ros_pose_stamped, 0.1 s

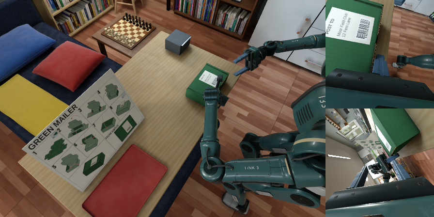R 428 -184 948, 42 89 -16, -34 -1 -94, 70. L 434 -39 859, -1 -64 -76, -100 1 0, 0. Base. Camera 322 618 1704, 30 -44 -85, -82 -57 0
right_pose: {position: {x: 0.4280, y: -0.1840, z: 0.9483}, orientation: {x: -0.710, y: 0.277, z: -0.043, w: 0.646}}
right_gripper: {position: 0.0702}
left_pose: {position: {x: 0.4338, y: -0.0388, z: 0.8590}, orientation: {x: 0.660, y: -0.668, z: 0.240, w: 0.245}}
left_gripper: {position: 0.0000}
base: {forward: 0.0000, left: 0.0000, turn_left: 0.000}

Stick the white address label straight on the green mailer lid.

right_pose: {position: {x: 0.4279, y: -0.1840, z: 0.9483}, orientation: {x: -0.710, y: 0.277, z: -0.042, w: 0.646}}
left_pose: {position: {x: 0.4215, y: -0.0352, z: 0.8650}, orientation: {x: 0.661, y: -0.667, z: 0.241, w: 0.245}}
left_gripper: {position: 0.0400}
